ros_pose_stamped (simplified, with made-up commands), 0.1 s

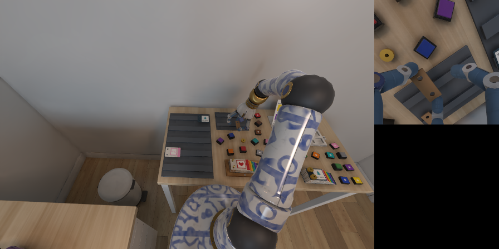R 562 -98 76, 2 25 -97, 88 45 13, 54, tips 0 -37 147, 26 15 146, -32 20 147. Base. Camera 16 153 743, 62 1 -78, 2 -100 0
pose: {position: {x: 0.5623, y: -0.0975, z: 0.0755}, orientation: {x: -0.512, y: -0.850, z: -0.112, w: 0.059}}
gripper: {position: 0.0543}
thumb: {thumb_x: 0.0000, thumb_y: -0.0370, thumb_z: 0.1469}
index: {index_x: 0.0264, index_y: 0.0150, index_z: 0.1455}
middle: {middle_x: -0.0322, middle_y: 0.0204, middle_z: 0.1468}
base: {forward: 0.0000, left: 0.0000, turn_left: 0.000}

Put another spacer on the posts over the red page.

pose: {position: {x: 0.5144, y: -0.0851, z: 0.0843}, orientation: {x: -0.512, y: -0.850, z: -0.111, w: 0.062}}
gripper: {position: 0.0395}
thumb: {thumb_x: 0.0000, thumb_y: -0.0320, thumb_z: 0.1460}
index: {index_x: 0.0268, index_y: 0.0153, index_z: 0.1455}
middle: {middle_x: -0.0276, middle_y: 0.0138, middle_z: 0.1456}
base: {forward: -0.0002, left: -0.0001, turn_left: 0.000}
